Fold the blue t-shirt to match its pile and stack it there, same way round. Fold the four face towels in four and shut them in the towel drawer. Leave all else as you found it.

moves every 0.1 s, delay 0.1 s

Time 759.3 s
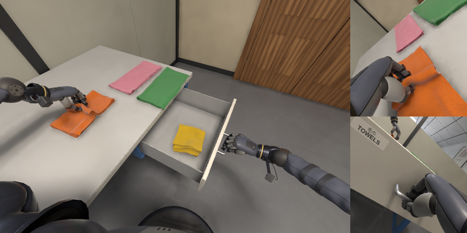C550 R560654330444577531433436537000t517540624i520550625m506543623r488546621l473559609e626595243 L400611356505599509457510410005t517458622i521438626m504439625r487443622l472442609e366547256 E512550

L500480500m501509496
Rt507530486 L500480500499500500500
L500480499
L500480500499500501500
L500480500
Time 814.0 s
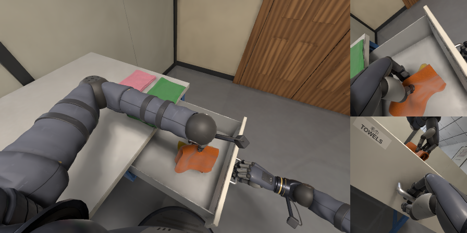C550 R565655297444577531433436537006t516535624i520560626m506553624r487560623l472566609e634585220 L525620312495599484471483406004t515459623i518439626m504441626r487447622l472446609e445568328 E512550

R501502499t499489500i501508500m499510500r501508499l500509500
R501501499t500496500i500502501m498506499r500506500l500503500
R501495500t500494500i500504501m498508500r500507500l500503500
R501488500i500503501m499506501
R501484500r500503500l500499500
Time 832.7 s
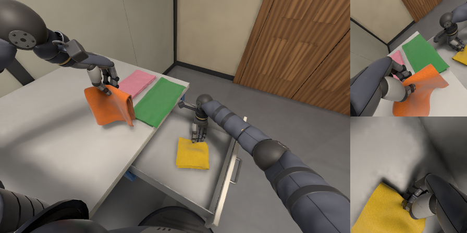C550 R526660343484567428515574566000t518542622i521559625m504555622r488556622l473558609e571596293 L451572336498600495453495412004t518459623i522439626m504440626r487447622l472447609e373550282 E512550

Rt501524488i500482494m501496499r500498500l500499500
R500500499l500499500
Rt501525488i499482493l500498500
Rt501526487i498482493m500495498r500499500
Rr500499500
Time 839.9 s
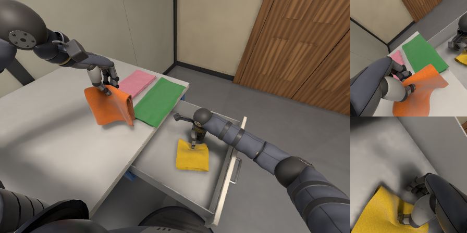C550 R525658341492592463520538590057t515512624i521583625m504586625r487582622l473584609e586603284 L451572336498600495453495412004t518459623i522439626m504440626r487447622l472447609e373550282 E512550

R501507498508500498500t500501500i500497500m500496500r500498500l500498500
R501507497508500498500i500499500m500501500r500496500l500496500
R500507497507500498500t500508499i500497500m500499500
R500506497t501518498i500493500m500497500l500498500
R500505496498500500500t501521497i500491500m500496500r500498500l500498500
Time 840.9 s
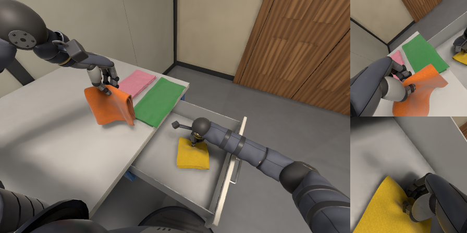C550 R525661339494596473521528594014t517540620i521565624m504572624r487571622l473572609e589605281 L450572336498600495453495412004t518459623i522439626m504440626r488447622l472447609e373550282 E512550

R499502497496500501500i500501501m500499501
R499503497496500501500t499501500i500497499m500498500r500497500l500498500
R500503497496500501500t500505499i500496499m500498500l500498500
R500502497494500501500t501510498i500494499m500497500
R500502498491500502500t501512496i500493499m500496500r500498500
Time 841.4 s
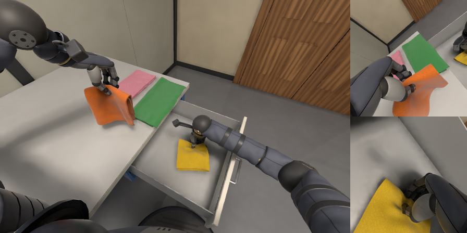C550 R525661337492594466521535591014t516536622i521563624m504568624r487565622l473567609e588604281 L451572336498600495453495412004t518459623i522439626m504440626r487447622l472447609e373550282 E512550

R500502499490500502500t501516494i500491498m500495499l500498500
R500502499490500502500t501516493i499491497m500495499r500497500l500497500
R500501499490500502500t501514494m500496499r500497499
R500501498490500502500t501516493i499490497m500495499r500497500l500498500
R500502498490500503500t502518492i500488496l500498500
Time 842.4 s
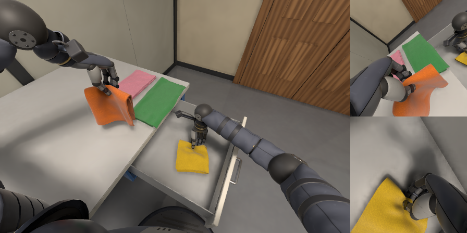C550 R524660335487580441518560578002t517543621i521559624m504560623r487559622l472561609e582602286 L451572336498600495453495412004t518459623i522439626m504440626r487447622l472447609e373550282 E512550

R500500498i499485495l500499500
Rt502521490m500495499r500499500l500499500
R500500499t502522489i499484494r500498500l500499500
R499499500m501494498l500498500
Rt502523489i498484494
R500499500
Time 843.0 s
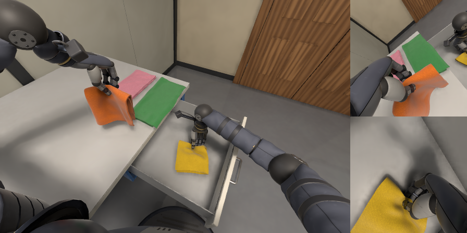C550 R524660335487579441518561577001t517543622i522559625m504560624r487557622l472559609e582602285 L450572336498600495453495412004t518459623i522439626m504440626r487447622l472447609e373550282 E512550

Rm500494498r500499500
R500499500t503523488i499483493m500493498l500499500
R500499500t503524488r500498500
hold
Ri501482493
hold
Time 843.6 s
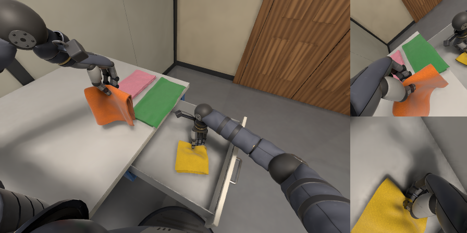C550 R524659335487579441518561577001t516543622i519560625m504559624r487555622l472557609e582602285 L451572336498600495453495412004t518459623i522439626m504440626r487447622l472447609e373550282 E512550

hold
Ri498482493m500493497
hold
R500497499501500500500l500499500
R500494498503500500500
R499491497504500499500
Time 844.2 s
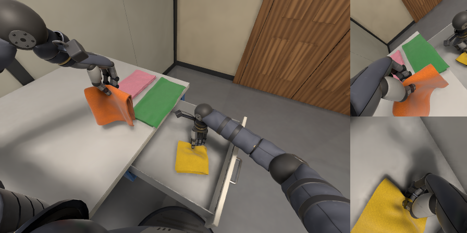C550 R524658335487580442518560578001t517543622i522559625m504559624r487555622l472556609e582602285 L451572336498600495453495412004t518459623i522439626m504440626r487447622l472447609e373550282 E512550

R499488496505501499500e509496499
R499485496507501498500
R499483495507501498500
R499483494506501498500m501492497
R500483494506501499500
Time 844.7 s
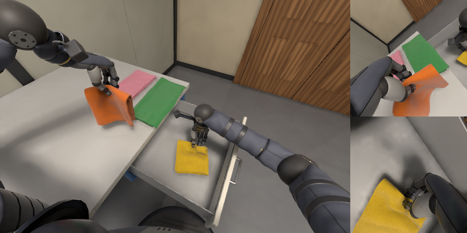C550 R524651333488587452521550584001t517543622i522559625m504559624r487555622l472556609e587601284 L451572336498600495453495412004t518459623i522439626m504440626r487447622l472447609e373550282 E512550

R501484494506501499500
R501484494506501498500
R501484493506501498500
R501484492506502499500
R502484492505502498500t502524488
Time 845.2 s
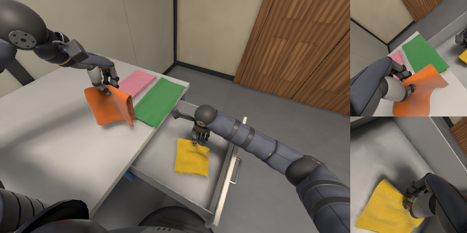C550 R524642330490592463524538589001t517544622i522559626m505559625r487555622l472556609e591600283 L451572336498600495453495412004t518459623i522439626m504440626r487447622l472447609e373550282 E512550

R503484492505502498500
R504484493505502499500r500499500
R504484493505502499500i498481493
R504484494504502498500
R504484495504503498500t502525487
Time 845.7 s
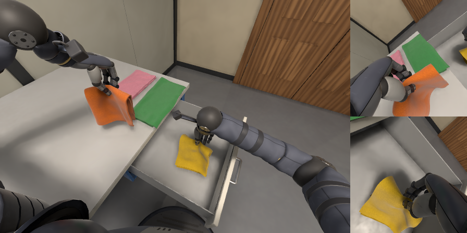C550 R526634326491596473529528591001t517544622i522559626m505560625r487554622l472556609e594598282 L450572336498600495453495412004t518459623i522439626m504440626r487447622l472447609e373550282 E512550

R504484496504503498500l500499500e504494502
R505484496504502498500e506490503
R505484496504502498500e508485506
R505484496504502499500r500499499e509481507
R505483497504502499500e509479508
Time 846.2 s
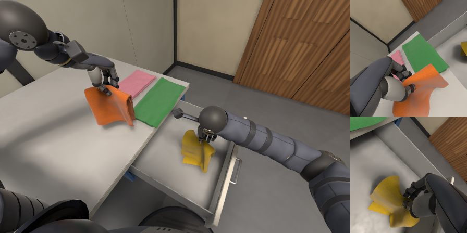C550 R529625324493598481534520592001t517544622i522559626m505560625r487554622l472555609e597594284 L450572336498600495453495412004t518459623i522439626m504440626r487447622l472447609e373550282 E512550

R505483497504502498500e508478508
R505484496503502498500e507478507
R505484496503503499500m500491496e506477507
R505484496503503499500e506475507
R505484497503502498500i498481492e505477506
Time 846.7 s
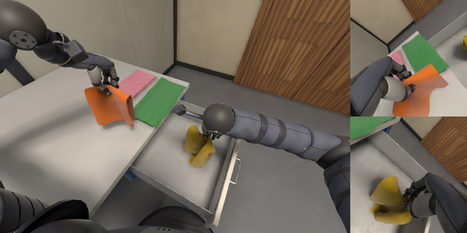C550 R531616323495599489539512591001t517544622i522559626m504560625r487553621l472555609e601582288 L450572336498600495453495412004t518459623i522439626m504440626r487447622l472447609e373550282 E512550

R504486498503502498500e505483504
R504489497e502485503
R503492498501501500500e503487502
R502494499501501500500i496481492e501489502
hold
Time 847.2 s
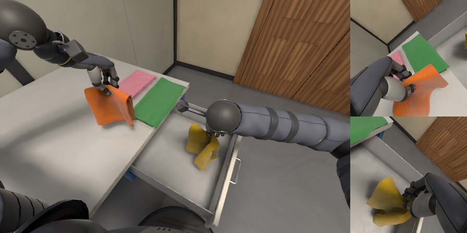C550 R533610321497600493542508591001t517544622i524559626m504560625r487553621l472555609e604572290 L450572336498600495453495412004t518459623i522439626m504440626r487447622l472447609e373550282 E512550

hold
hold
hold
hold
hold
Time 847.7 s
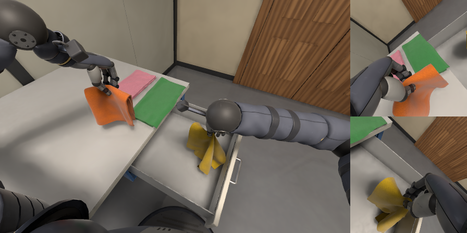C550 R534610321497600493542507590001t516544622i521559626m504560625r487553621l472555609e604570290 L451572336498600495453495412004t518459623i522439626m504440626r487447622l472447609e373550282 E512550

hold
hold
hold
hold
hold
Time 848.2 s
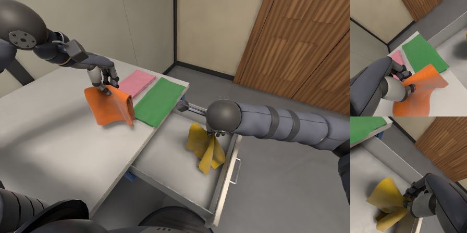C550 R534610321497600493542507590001t516544622i521559626m504560625r487553621l472555609e604571290 L451572336498600495453495412004t518459623i522439626m504440626r487447622l472447609e373550282 E512550

hold
hold
hold
hold
hold
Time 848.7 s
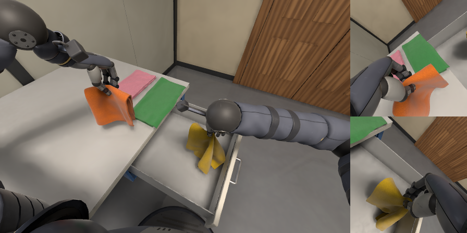C550 R534610321497600493542507591001t516544622i521559626m504560625r487553621l472555609e604571290 L451572336498600495453495412004t518459623i522439626m504440626r487447622l472447609e373550282 E512550

hold
hold
hold
hold
hold
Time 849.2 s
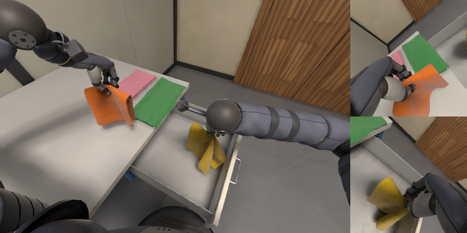C550 R534610321497600493542507591001t516544622i521559626m504560625r487553621l472555609e604571290 L451572336498600495453495412004t518459623i522439626m504440626r487447622l472447609e373550282 E512550

hold
hold
hold
hold
R500497500e500494501
R500493500e501488502
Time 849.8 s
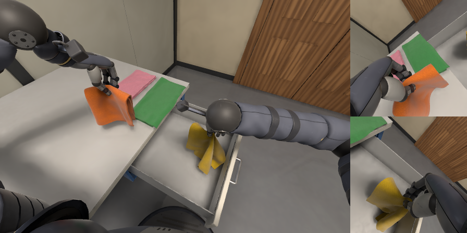C550 R534610321497600493542507591001t516544622i521559626m504560625r487553621l472555609e604571290 L451572336498600495453495412004t518459623i522439626m504440626r487447622l472447609e373550282 E512550

R501489501501500499500e503482503
R502486502e503477503 L501500500
R502483502502499499500e504472502
R503480502e502469501 L502500501
R504476503502499499500e505469499 L503500502501500500500
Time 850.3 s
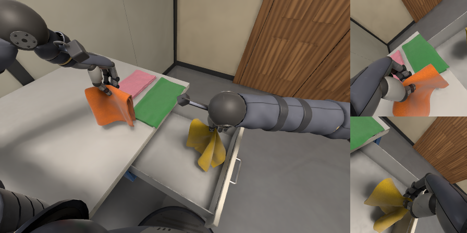C550 R534602322498600496541505591001t516544622i521559626m504560625r487553621l472555609e605560292 L451572336498600495453495412004t518459623i522439626m504440626r487447622l472447609e373550282 E512550

R505473504502499499500e504468497 L503499503
R507473504502499499500e505465494 L504500503
R508474504503499499500e507466491 L505500504500500499500
R509473505503499499500e506470490 L506499505501500499500
R510474505503499499500e506478490 L507499505
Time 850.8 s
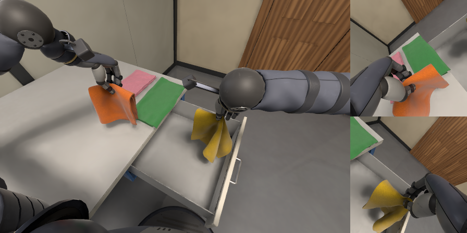C550 R538588325500600500540499592000t516544622i521559626m504560625r487553621l472555609e608542289 L453572338498600496453496412004t518458623i522439626m504440626r487447622l472447609e374550285 E512550

R512475505503499499500e509485489 L509500505501500500500
R515476505504498498500e511488487 L510500506501500499500
R517478505504498498500 L513500507502500499500
R518480504503498499500 L515500508502500499500
R520481504503498499500 L516499509502500499500
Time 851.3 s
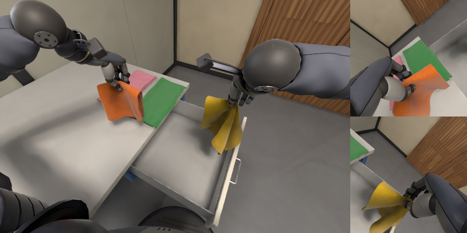C550 R546575328503600507537493593000t516544622i521559626m504560625r487553621l472555609e613533282 L459572342500600499453499412004t518458623i522439627m504440626r488447622l472447609e377551290 E512550

R522482504504498498500 L517499509502500499500
R523484503504499498500 L519500509503500499500
R524486502504499499500 L521500509503500499500i497522491e512498516
R525488501503498499500 L523500510503500499500e515497518
R526491501503498499500 L525499511503500498500e517499519
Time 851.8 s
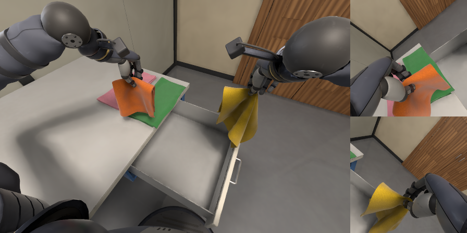C550 R558567330505599514534485593000t516544622i521560626m504560625r487553621l472555609e622532272 L469572347501600503453503412004t517458623i520439626m504440626r488447622l472447609e384551299 E512550

R525496500503498499500 L526500510e517500519
R523499499503498499500 L526500510502500499500
R522500498503498499500 L526500510503500499500
R523500497503498499500 L526500509
R522501497 L526501508502500500500
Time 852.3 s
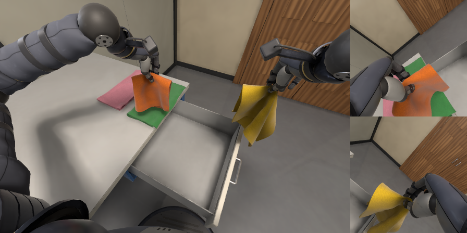C550 R571565330506598519530480593000t516544622i521560626m504560625r487553621l472555609e631536260 L484572353504600507453508412003t516458623i518439626m504441626r488447622l472447609e394550310 E512550

R521501497502499500500 L526501508503500500500
R520501497502499499500 L527501508
R520501496502499499500 L527501508502499500500
R519501496502498500500 L526501509503499500500
R519501496502498500500 L526501509503500499500
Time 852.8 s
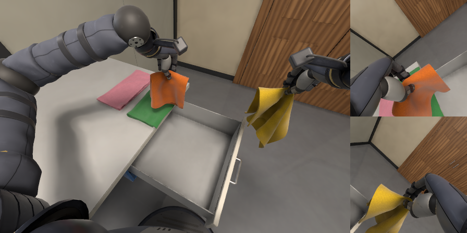C550 R583565328507597523527476593000t516545622i521560626m504560625r487553621l472555609e636541247 L498573358503599510453511412003t516458623i518439626m504441626r488447622l472447609e407550319 E512550

R518501496502499499500 L527502508503500499500
R517501496503499499500 L526503508503500500500e523497510
R515502497503498499500 L524506509503500500500
R514502497503498499500 L523510509503500500500
R511503497 L521516507503500499500
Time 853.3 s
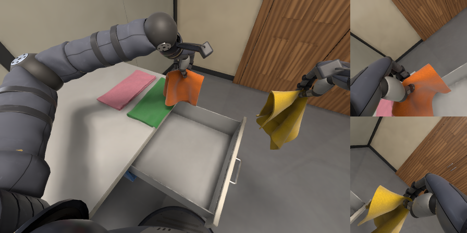C550 R592566327507596528524471593000t516545622i521560626m504560625r487553621l472555609e639545236 L512575363503599515453515413003t516458623i518438626m504441626r488447622l472447609e419550325 E512550

R509504498502499500500 L517520507503500499500
R508504498502499500500 L514522506503500500500
R507503498502499499500 L513523505502499500500t503474487
R505503499502499499500 L511522504502499500500
R504503499 L509519504502500500500
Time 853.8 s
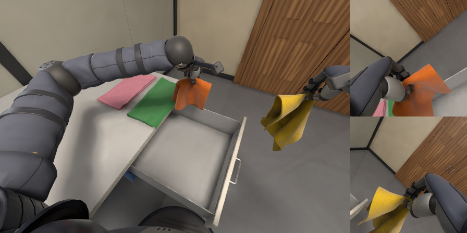C550 R597568326508595531522468592000t516545622i521560626m504560625r487553621l472555609e640548228 L521587367503598519454518413003t516458623i518438626m504441626r488447622l472447609e428556327 E512550

R503503499501500500500 L507516503502500499500e506505501
R502502499 L505514502e502506500
R501501499501500500500 L503509501501500500500e502505500
L502507501501500500500
R500501499
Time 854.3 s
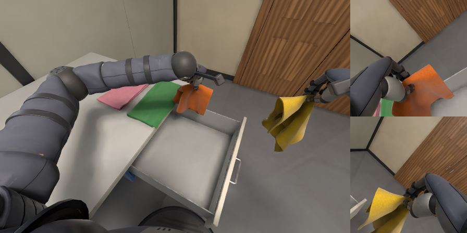C550 R598570325508594533521466592000t516545622i521560626m504560625r487553621l472555609e640549225 L524594368504598521454521414003t516457623i518438626m504440626r488447622l472447609e430560328 E512550

R500500500
hold
hold
hold
L500502500
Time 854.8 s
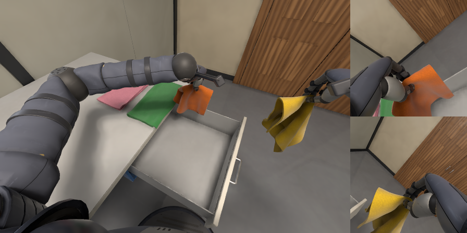C550 R598570325508594533521466592000t516545622i521560626m504560625r487553621l472555609e640549225 L525595369504598522454521414003t516457623i518438626m504440626r488447622l472447609e431560328 E512550

L501505501501500500500
L501508502
L501510502
L501513502501499500500
L501514503502499500500
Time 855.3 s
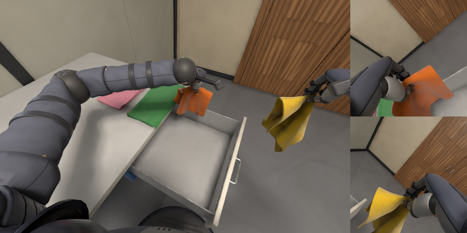C550 R598570325508594533521466592000t516545622i521560626m504560625r487553621l472555609e640549225 L525599369504597522454522414003t516457622i518438626m504440626r488447622l472447609e431562327 E512550

L501516503
L502516503501500500500
L501515503
L501515502501500500500
L501516502e500506499
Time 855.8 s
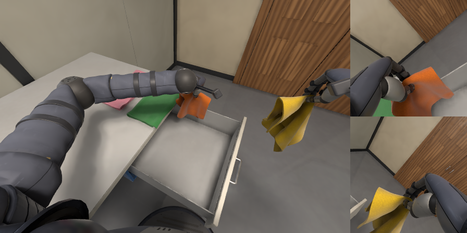C550 R598570325508594533521466592000t516545622i521560626m504560625r487553621l472555609e640549225 L526607371503597524454523414003t516457622i518438626m504440626r488447622l472447609e432567327 E512550

L501517502501500499500e501506499
L500515503
L500515502501500500500
L500516502
L500516502
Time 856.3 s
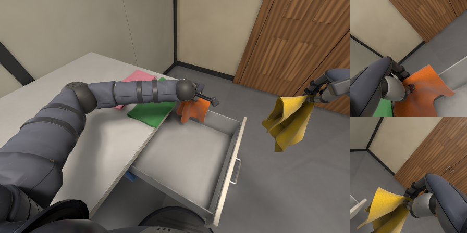C550 R598570325508594533521466592000t516545622i521560626m504560625r487553621l472555609e640549225 L526616373504597525454524415003t516457622i518438626m504440626r488447622l472447609e433571326 E512550

L500515503
L499516502
L499516502
L497515502
L496515501
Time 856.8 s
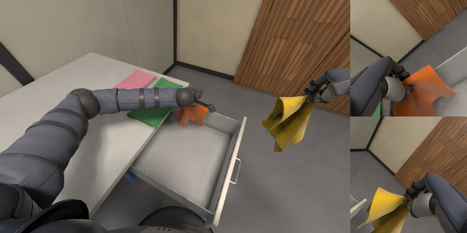C550 R598570325508594533521466592000t516545622i521560626m504560625r487553621l472555609e640549225 L526625374504597525454524414003t516457622i518438626m504440626r488447622l472447609e433576325 E512550

L494514499500500500500e496503498
L492513496499500501500
L491510493
L490509491498500501500
L490507490
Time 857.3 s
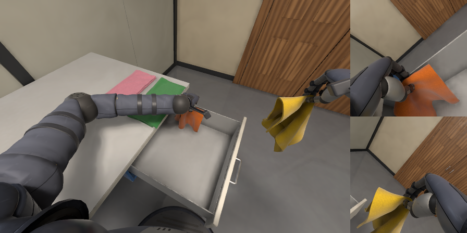C550 R598570325508594533521466592000t516545622i521560626m504560625r487553621l472555609e640549225 L522633372503597524454523414003t516457622i518438626m504440626r488447622l472447609e431579324 E512550

L491505488498500501500
L491505487498500501500
L491505488498500501500
L491506488497499502500
L492507489
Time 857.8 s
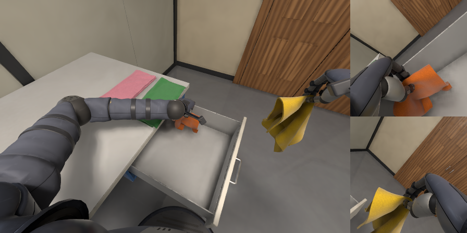C550 R598570325508594533521466592000t516545622i521560626m504560625r487553621l472555609e640549225 L517636365501598520454519413003t516457623i518438626m504440626r488447622l472447609e426580322 E512550

L493509489498500501500
L494510489498500501500
L494511491498500501500
L495510493498500501500e497501499
L496508494e498500500
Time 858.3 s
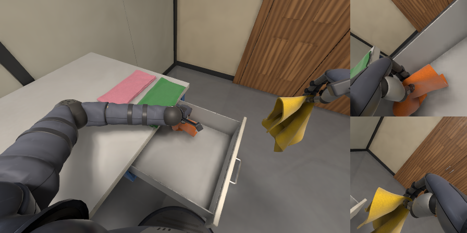C550 R598570325508594533521466592000t516545622i521560626m504560625r487553621l472555609e640549225 L513641360499599516454514413003t516458623i518438626m504440626r488447622l472447609e423583320 E512550

L498506495499500501500
L498505497
hold
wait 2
L500500499
L500499498
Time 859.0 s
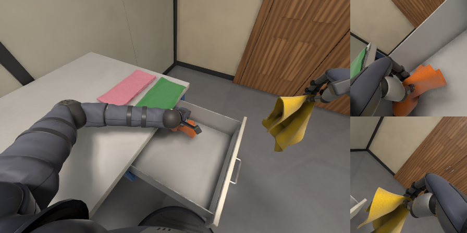C550 R598569325508594533521466592000t516545622i521560626m504560625r487553621l472555609e640549225 L512643358498599515453512412003t516458623i518438626m504440626r488447622l472447609e422583320 E512550

L498499496
L496498494499500500500
L495498491
L494498489499500501500
L492498486498500501500
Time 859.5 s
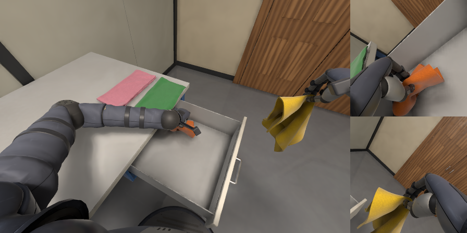C550 R598570325508594533521466592000t516545622i521560626m504560625r487553621l472555609e640549225 L511643355498599514453512412003t516458623i518438626m504441626r488447622l472447609e420583319 E512550

L491498484498500501500
L491498483498500501500
L491498483498500501500
L492499484498500501500e493497498
L492500484498500501500e493497498
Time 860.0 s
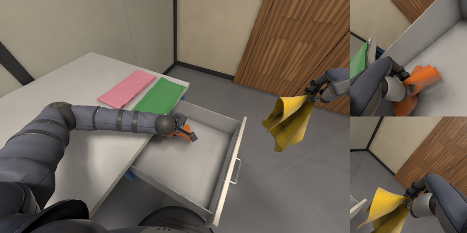C550 R598570325508594533521466592000t516545622i521560626m504560625r487553621l472555609e640549225 L506642346496599511453508412003t516458623i517438626m504441626r488447622l472447609e416583317 E512550

L491500484e493498497
L491501483498500501500e493500496
L491501483
L491501484499500501500
L491501484498500501500
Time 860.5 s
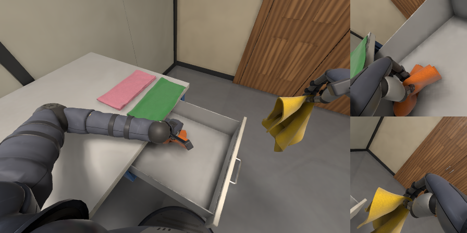C550 R598570325508594533521466592000t516545622i521560626m504560625r487553621l472555609e640549225 L501642337495600508453505412003t516458623i517438626m504441626r488447622l472447609e412582315 E512550

L491501484498500501500
L491502484
L492502483499500501500
L491503483498499501500
L491505484498500501500
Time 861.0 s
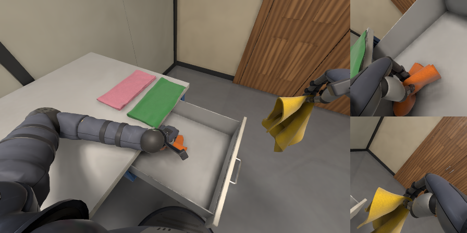C550 R598570325508594533521466592000t516545622i521560626m504560625r487553621l472555609e640549225 L497643328494600506453502412003t516458623i517439626m504441626r488447622l472447609e408584312 E512550

L492506485498500501500e495501497
L492506486e496501497
L494505488499500501500e496502497
L495504490e497502497
L497503493
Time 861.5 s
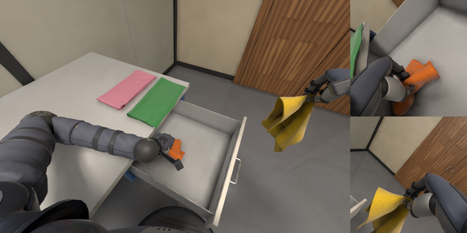C550 R598570325508594533521466592000t516545622i521560626m504560625r487553621l472555609e640549225 L492646320492600503453499412003t516458623i517439626m504441626r488447622l472447609e405585310 E512550

L498502496
hold
hold
hold
L500497500
L501494500499500500500
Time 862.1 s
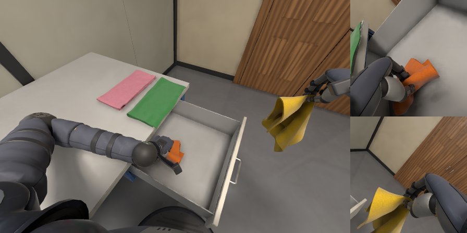C550 R598570325508594533521466592000t516545622i521560626m504560625r487553621l472555609e640549225 L491647318492600503453499412003t516458623i517439626m504441626r488447622l472447609e404585309 E512550

L502491500
L502488500499500500500
L503484501498500500500
L504483501
L504482501498500501500
